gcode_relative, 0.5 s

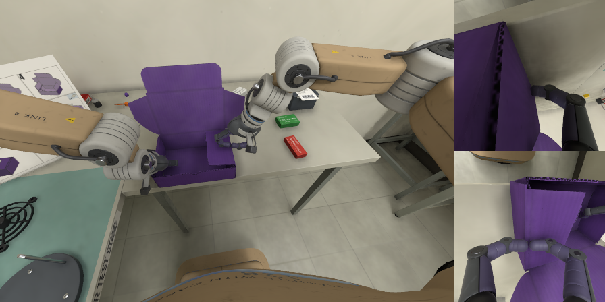R 449 -68 865, 19 37 -91, 0 92 38, 2, tips 0 -10 119, 0 8 121. L 468 160 810, 61 0 -80, 14 98 11, 6, tips 0 9 129, 0 -13 130. Base. Head -9 50. Camera 103 -12 1275, 63 -9 -77, -15 -99 0

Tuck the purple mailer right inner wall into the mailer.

T1 G91 G1 X4.6 Y-2.8 Z10.8 A-4.5 B-1.9 C-0.7 S16.0
T1 M100 (thumb) 0.0 2.3 1.9
T1 M100 (index) 0.0 -1.8 0.1
T2 G91 G1 X0.8 Y0.0 Z4.4 A-0.6 B0.7 C-0.1 S0.0
